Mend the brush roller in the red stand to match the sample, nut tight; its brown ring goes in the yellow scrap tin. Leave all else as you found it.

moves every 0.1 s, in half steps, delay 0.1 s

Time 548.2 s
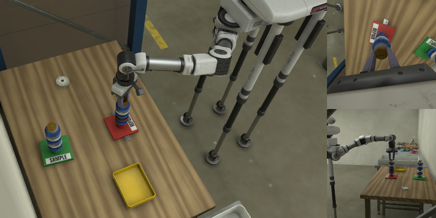C554 R502817483500600500458500409031e590767503

R500502500500456500500
R500500500500484500500
hold
hold
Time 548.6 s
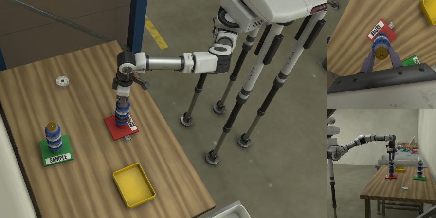C554 R502817483500600500494500400041e590765504

hold
hold
R500500500500528500500
R500500500500560500500
R500500500500592500500
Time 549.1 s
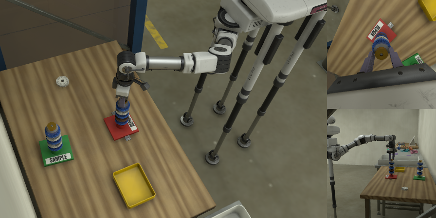C554 R502817483500600500481500402041e590765504

R500500500500612500500
R500500500500622500500
R500500500500624500500
R500500500500626500500
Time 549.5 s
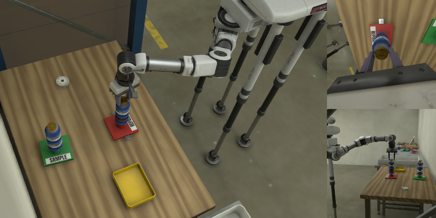C554 R502817483500600500417500444041e590769502

R500500500500626500500
R500500500500626500500
R499500502500626500500
R500502500500624500500
